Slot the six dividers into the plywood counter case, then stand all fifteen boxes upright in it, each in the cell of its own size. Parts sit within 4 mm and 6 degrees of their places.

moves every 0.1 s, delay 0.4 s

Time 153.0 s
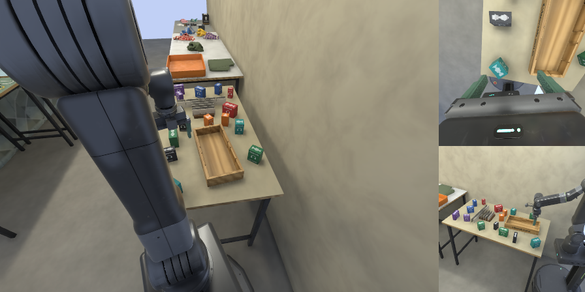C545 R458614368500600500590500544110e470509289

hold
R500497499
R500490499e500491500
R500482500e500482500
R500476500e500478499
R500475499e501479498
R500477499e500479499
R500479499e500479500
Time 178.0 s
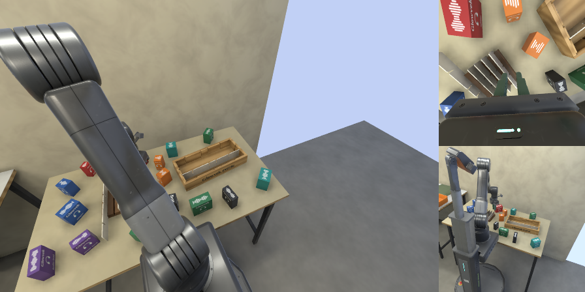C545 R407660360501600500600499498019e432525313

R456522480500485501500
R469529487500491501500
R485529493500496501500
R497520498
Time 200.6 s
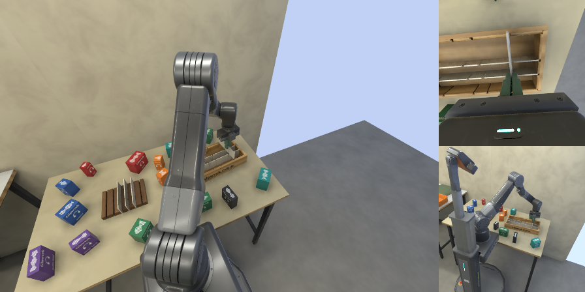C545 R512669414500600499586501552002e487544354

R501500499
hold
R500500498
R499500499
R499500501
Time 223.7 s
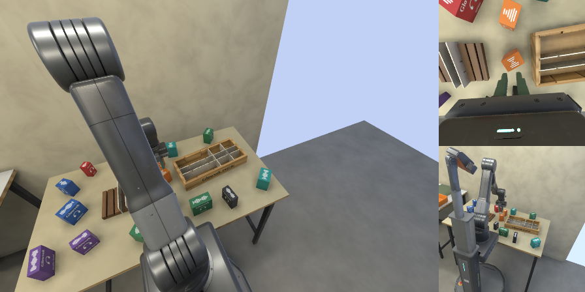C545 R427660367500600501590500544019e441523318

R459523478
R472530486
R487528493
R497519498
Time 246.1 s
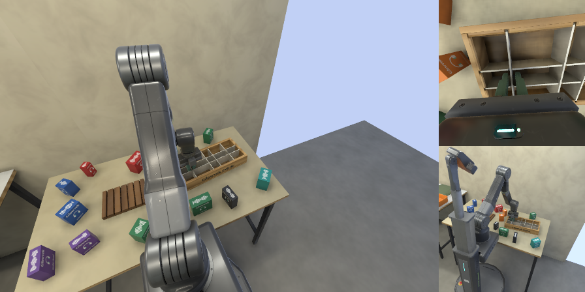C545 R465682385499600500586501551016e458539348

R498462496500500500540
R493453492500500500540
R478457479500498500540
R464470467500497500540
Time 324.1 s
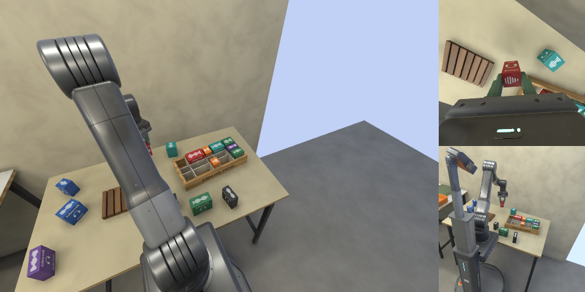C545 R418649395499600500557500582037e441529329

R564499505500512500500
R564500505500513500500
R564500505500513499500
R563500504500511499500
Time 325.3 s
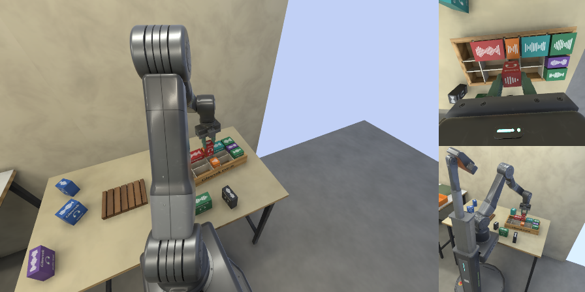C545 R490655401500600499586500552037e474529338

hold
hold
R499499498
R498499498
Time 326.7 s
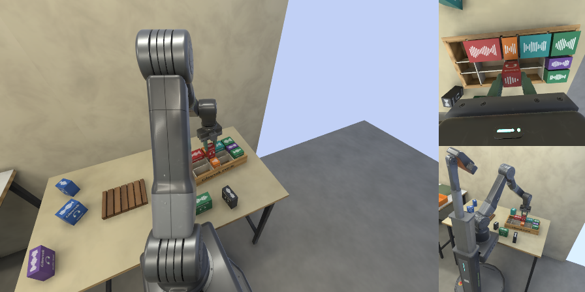C545 R490659401500600500586500552037e474531341

R500505499
R500502499
hold
hold
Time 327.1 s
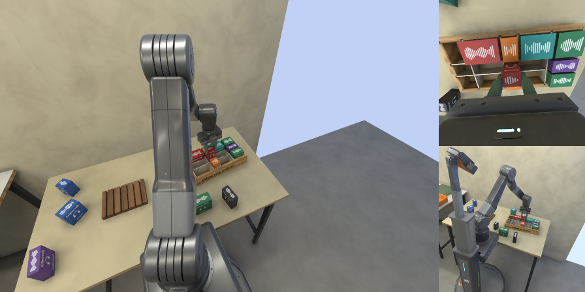C545 R490663401500600500586500552037e474533344

R500505499
R500512499
R499518499
R499520499
R500517499
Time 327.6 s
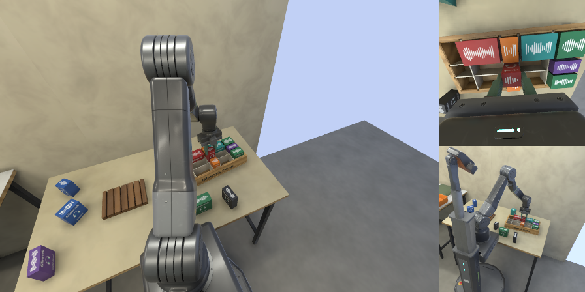C545 R490664401500600500586500552037e474534345

R500512498
R500507499
R500504499500501500509
hold
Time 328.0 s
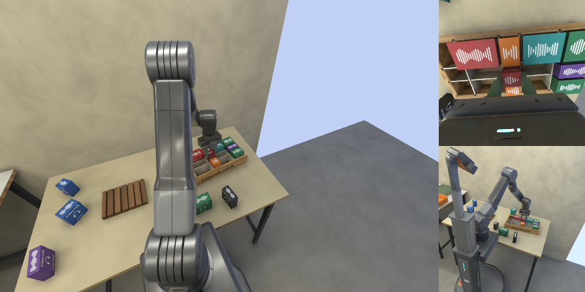C545 R490672401500600499586500552037e474538350

hold
hold
hold
hold
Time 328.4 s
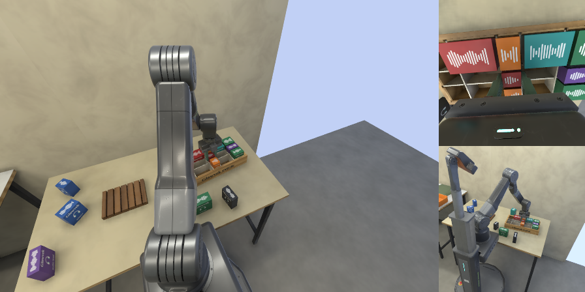C545 R490675401500600499586500551037e474540351

R499498499
R499489499
R497478499500500500531
R487469503500501500500
R474465509501503500500
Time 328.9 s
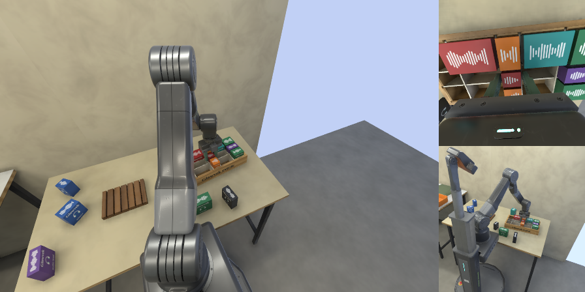C545 R490675401500600499586500551046e474540351

R458474515500506500500
R446487519500509500500
R441496522500510500500
R441498522500510501500
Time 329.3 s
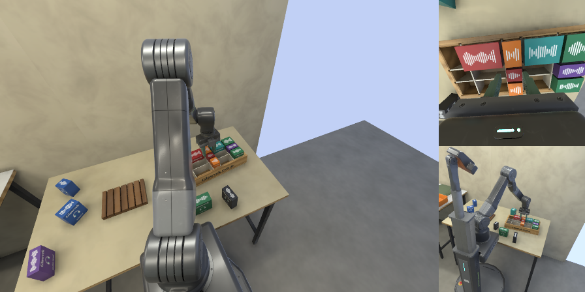C545 R482662404500600500588500548056e471534344

R441499522500509501500
R442500521501509500500
R445505520501509500500
R451509517500507501500
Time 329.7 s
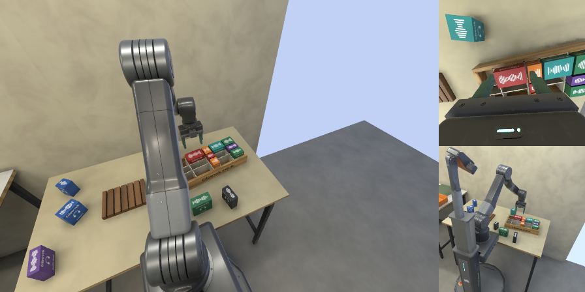C545 R460660412500600500593500536077e459537346

R466514512500504501500
R482516506
R494511502
hold
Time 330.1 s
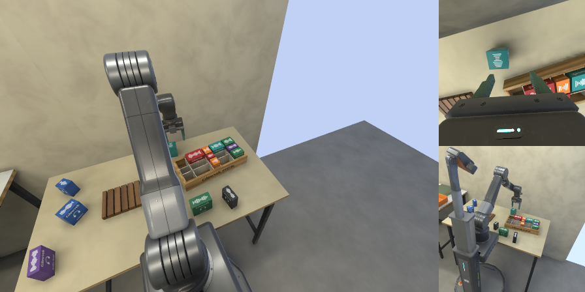C545 R435663422501600500597500524077e447545350

hold
R500499499500501500500
R500499499
hold
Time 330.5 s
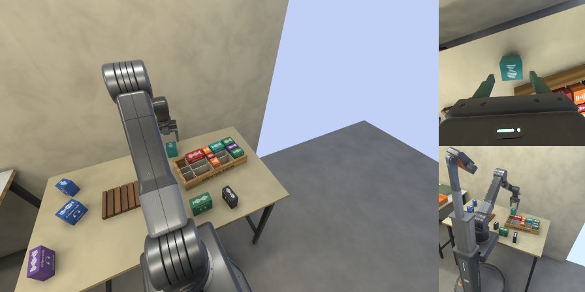C545 R432667423500600500597500523077e444549352

hold
hold
R501499499
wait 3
R500510499
R500520499500499500500
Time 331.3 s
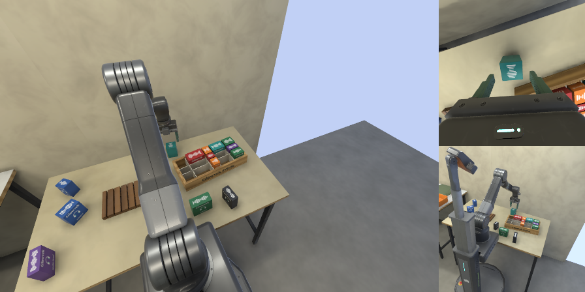C545 R432667423500600500597500522077e444549352

R500525499
R500521500
R501513499
hold
hold
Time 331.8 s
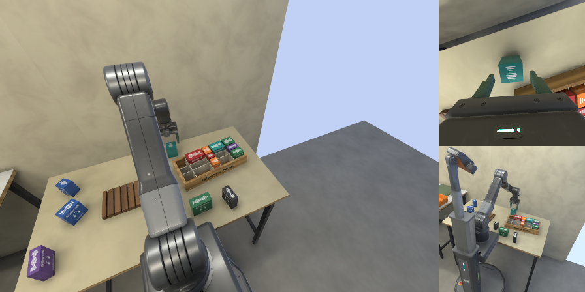C545 R432673423500600500597500523077e442553355

R500499499500500500475
hold
hold
hold
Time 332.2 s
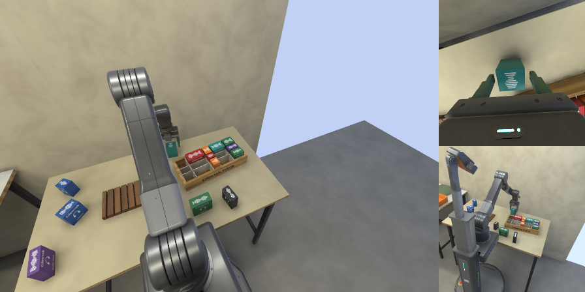C545 R432677423500600500597500523077e442555356

hold
hold
hold
hold
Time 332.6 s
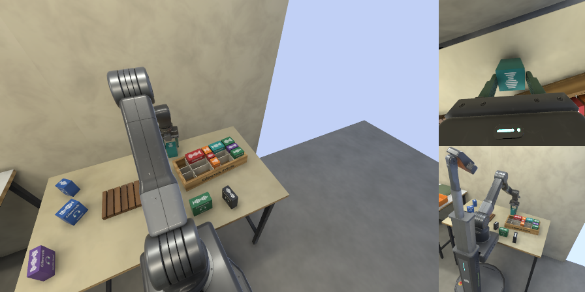C545 R432678423500600500597500523054e442555356

R500488499
R500476499
R500459499
R501449498501501500500
R504449493501507500500
R509458486500515500500
R514473479499525500500
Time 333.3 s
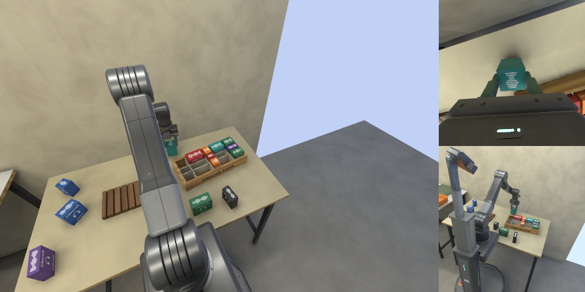C545 R432671423500600499597500523054e444549353

R517485474499533500500
R518493472500536500500
R518497471500537500500
R518499471500538500500
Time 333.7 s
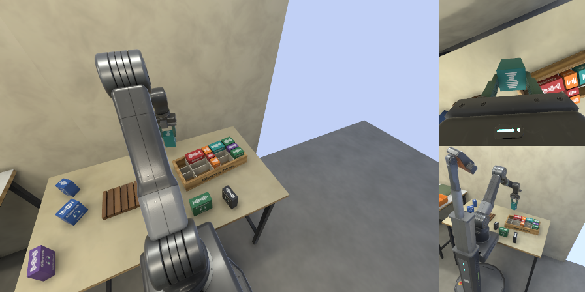C545 R435651419500600500600500508054e448538343

R518500471499538500500
R519503471499537500500
R518506472500534500500
R514511478500523500500
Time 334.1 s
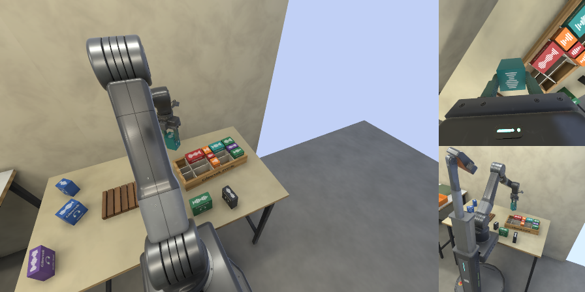C545 R442649407500600500589500455054e453530336

R510514485500510500500
R505511492
hold
R500499498500500500500
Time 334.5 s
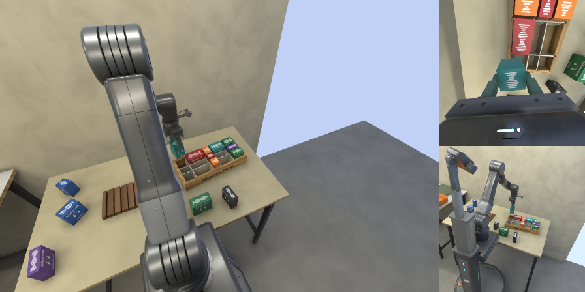C545 R450651396500600500555500417054e456526331

hold
hold
R500504499
R500510499
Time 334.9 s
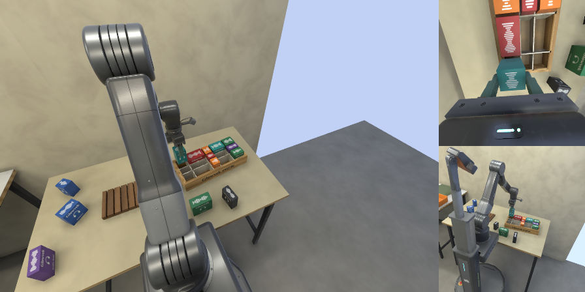C545 R452655393500600499551500414054e456527332

R500513499
R500514499
R500512499
R500508499
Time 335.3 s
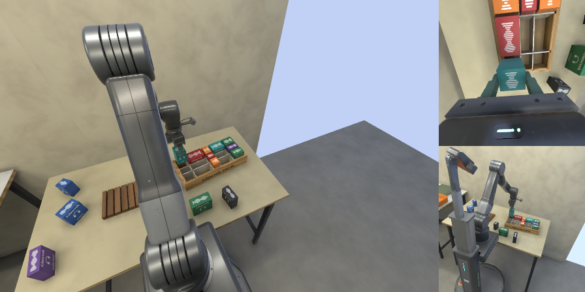C545 R452657393500600499551499414054e455528333

R500506499
R500504499
R500502500
hold
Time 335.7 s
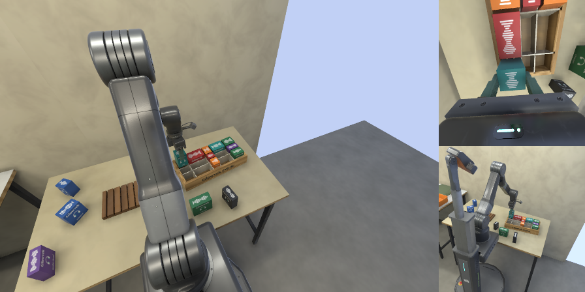C545 R452662393500600499551499414054e454530337

hold
hold
R500505499
R500512499
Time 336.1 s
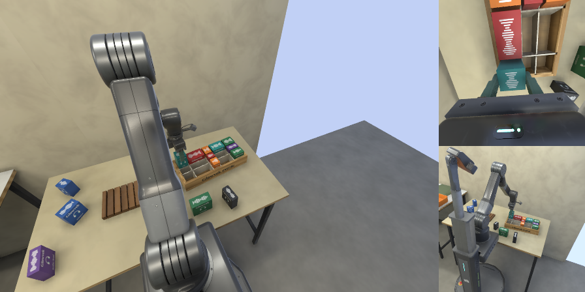C545 R452664393500600499551499414054e454531338

R500518499
R501520498
R501517499
R500512499
R500507499
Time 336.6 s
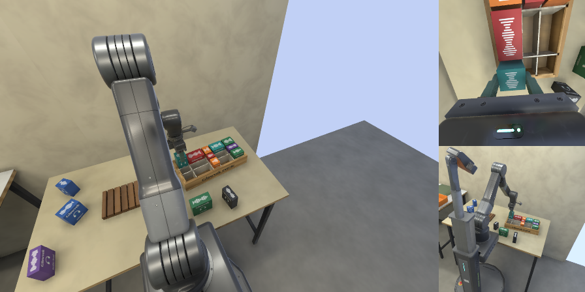C545 R452667393500600499551499414054e453534341

R500504499500500500509
R500501499
R500500499
hold
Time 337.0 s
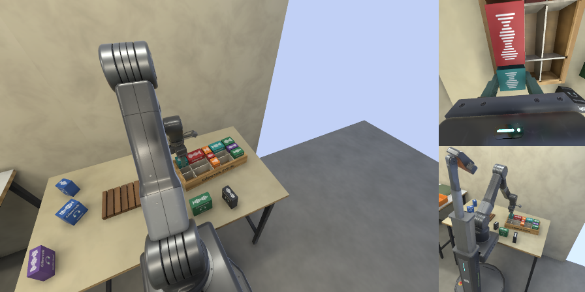C545 R452675393500600499551499414054e452537344

hold
hold
R500497499
R500489499
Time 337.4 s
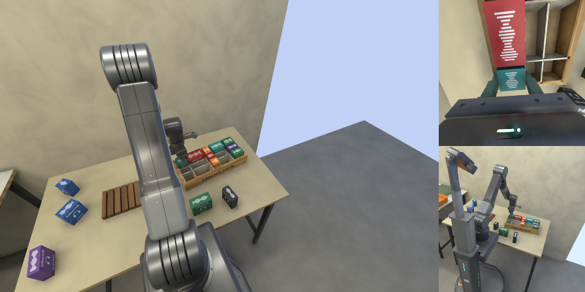C545 R452675393500600499551499414058e452538345

R498479498500500500503
R490469493500499500500
R479464487500498500500
R465472478500495500500
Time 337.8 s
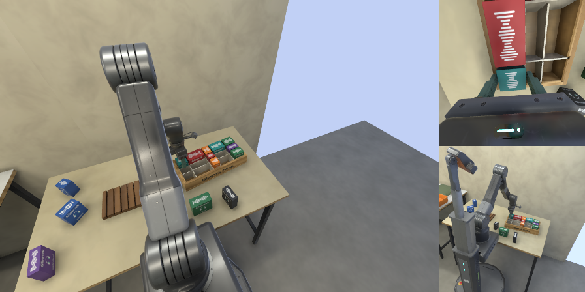C545 R452674393500600499551499414063e452536343

R453485471500491500500
R447495468500490500500
R447498467500489500500
R447499468500489500500
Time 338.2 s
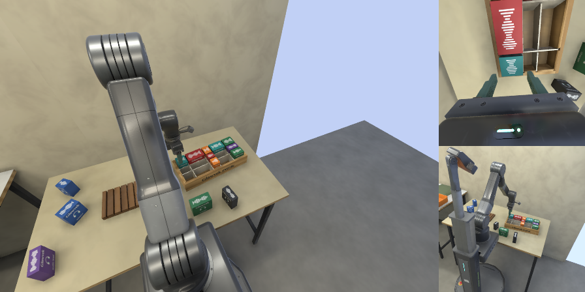C545 R445662389500600499553500415066e450528332

R447500468500489501500
R447500468500489501500
R447499468500489501500
R447499467500489500500
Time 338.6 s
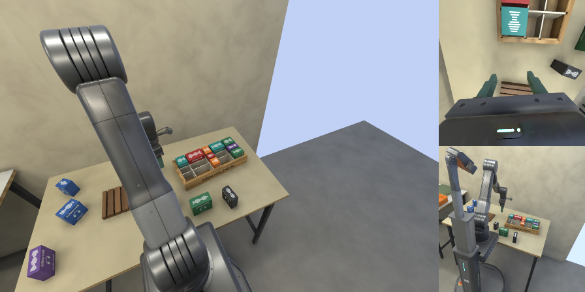C545 R423659376501600500566499425066e439526322

R447500468500489500500
R448500468500489501500
R448499468499489501500
R448499468499489501500
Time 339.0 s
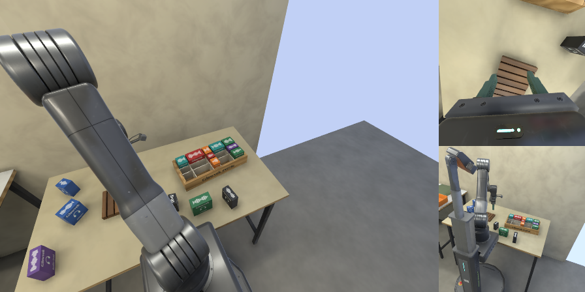C545 R400659363501600500577500437066e428527314

R448499469500490501500
R448500468500490500500
R448501468500489500500
R452506471500491501500
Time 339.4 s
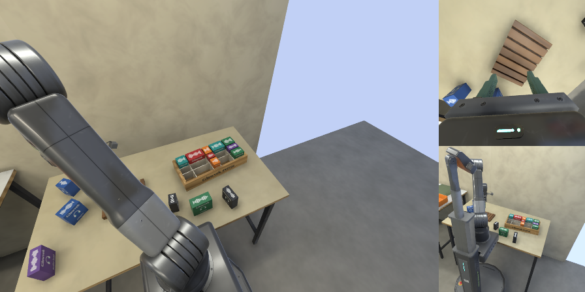C545 R377659349501600500587499450066e418530306

R459510475500494501500
R473515483499497501500
R486517491
R496511497500499501500
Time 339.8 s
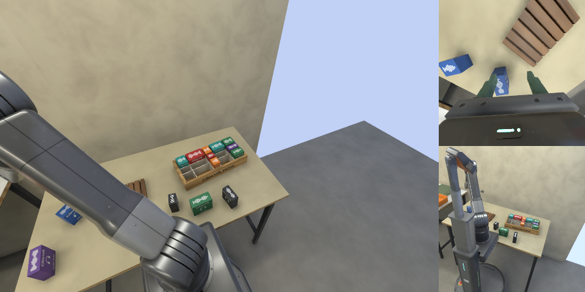C545 R354660336501600500593499464066e407537298

hold
R502499500500500500500
hold
hold
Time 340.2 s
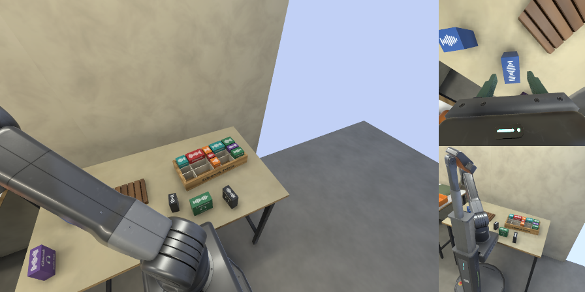C545 R344667329500600500595499468066e400543296

hold
hold
hold
R502498500
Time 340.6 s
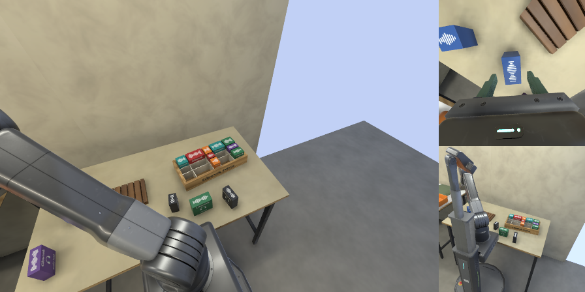C545 R344667329501600500595499469066e400543296

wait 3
R502510500
R502520499
R502525499
R501522500
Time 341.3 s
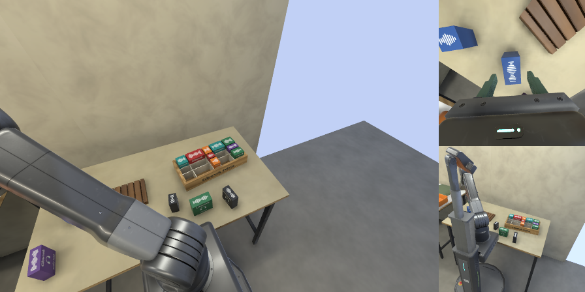C545 R344667329501600500595499469066e400542296

R501513500
hold
hold
R501499500500500501475
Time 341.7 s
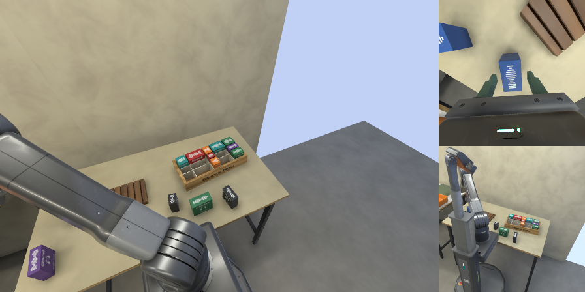C545 R344676329501600500595499469066e396548298

R501499500
hold
hold
hold
